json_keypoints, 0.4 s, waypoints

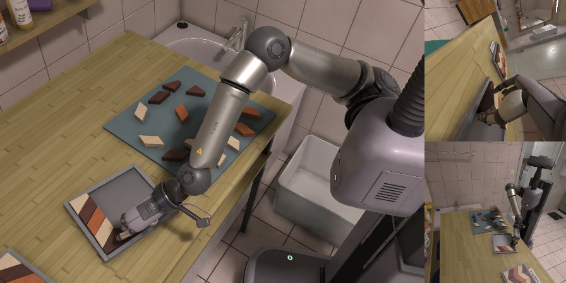R 538 172 835, 39 -9 -92, 62 76 19, 32, tips 12 8 105, 13 69 105, 6 38 53, -9 36 47. Base. Camera 350 564 1618, 6 -66 -75, -98 -18 8
{"arm": {"points": [491.1, 182.8, 945.3, 521.3, 152.1, 830.3, 553.9, 191.8, 840.2], "thumb": [11.8, 8.2, 104.6], "index": [12.6, 68.6, 105.4], "middle": [5.7, 37.7, 52.6], "ring": [-8.7, 36.1, 47.3]}, "base": [0.0, 0.0, 0.000]}

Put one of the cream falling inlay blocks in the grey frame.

{"arm": {"points": [499.8, 166.2, 977.3, 519.7, 133.8, 860.4, 559.6, 168.4, 869.9], "thumb": [12.9, 7.9, 104.6], "index": [12.7, 70.2, 105.4], "middle": [5.2, 37.2, 60.3], "ring": [-8.7, 33.9, 54.5]}}
